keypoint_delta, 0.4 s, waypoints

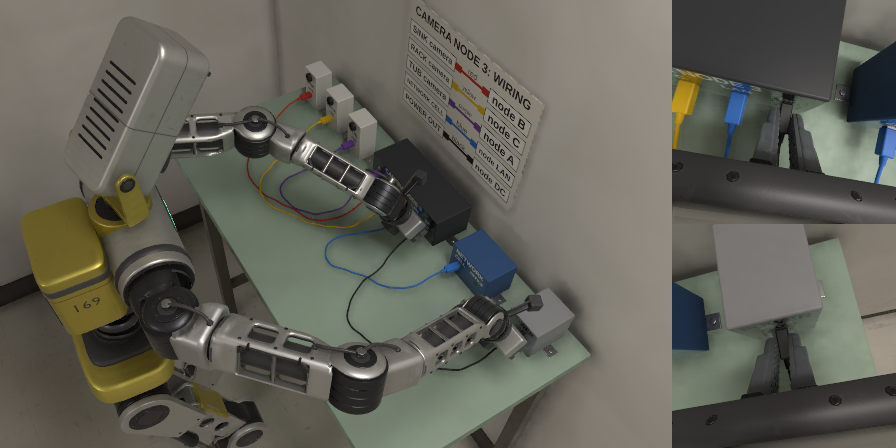R 357 1170 658, 48 83 28, 51 0 -86, 12. L 193 1170 932, 47 84 28, 51 0 -86, 12. Base. Camera 1222, 0 78 63, 100 -1 0

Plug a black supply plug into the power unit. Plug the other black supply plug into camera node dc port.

R500500500495499513510499487 L499501500509498487493499513 B500500500
